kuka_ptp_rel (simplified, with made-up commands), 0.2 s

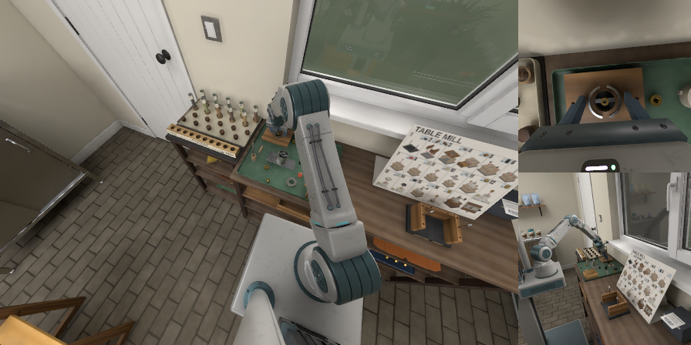R joints -36 57 -7 80 -12 27 46, 653 309 42, 34 -2 -94, -6 -100 0, 71. Torso joints 540. Base. Camera -14 174 754, 47 18 -87, 35 -94 0

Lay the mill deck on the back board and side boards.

PTP_REL {A1 0.19, A2 0.12, A3 0.21, A4 -0.34, A5 0.04, A6 0.45, A7 -0.19}
GRIP(30.8)
